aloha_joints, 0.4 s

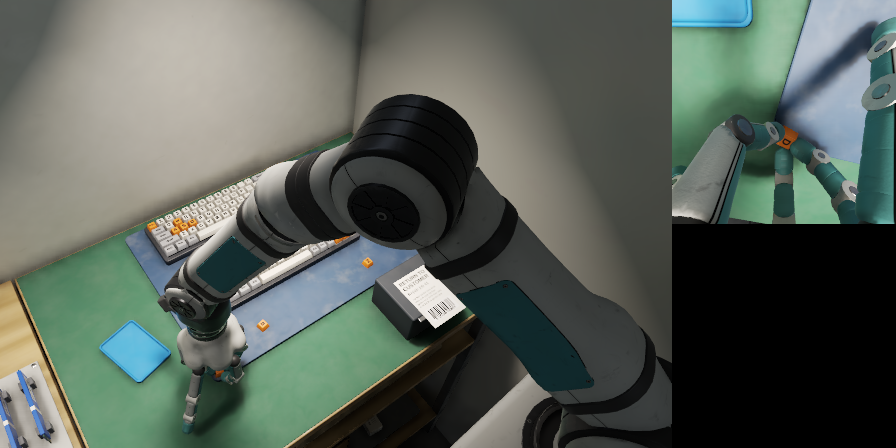R joints -27 44 104 0 32 157, 527 236 22, 0 0 -100, -64 -77 0, 12, tips 0 -13 146, 102 -33 138, 8 12 146, -9 12 147, -101 -33 139. Torso joints 764. Base. Camera 107 382 895, 48 -45 -75, -63 -77 5
[-0.467, 0.771, 1.811, 0.001, 0.559, 2.732, 0.08, 0.000, -0.013, 0.146, 0.102, -0.033, 0.138, 0.008, 0.012, 0.146, -0.009, 0.012, 0.147, -0.101, -0.033, 0.139, 0.764, 0.000, 0.000, 0.000]

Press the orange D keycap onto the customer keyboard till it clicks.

[-0.468, 0.751, 1.816, 0.001, 0.570, 2.732, 0.00, 0.000, -0.009, 0.144, 0.095, -0.031, 0.143, 0.006, 0.007, 0.144, -0.004, 0.007, 0.144, -0.095, -0.030, 0.143, 0.764, 0.000, 0.000, 0.000]
